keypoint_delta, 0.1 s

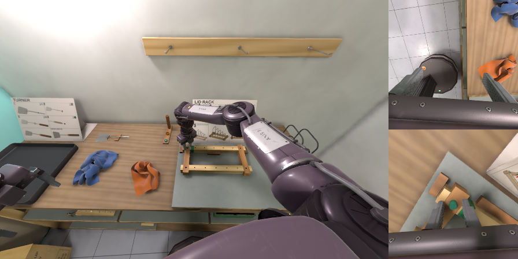R -42 653 508, 0 100 0, 78 0 63, 32. L -434 395 104, 0 100 0, 17 0 99, 110. Base. Camera 721, 0 70 71, 100 0 0

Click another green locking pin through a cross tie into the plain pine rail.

R503479498 L500500500500500500500500500 B500500500
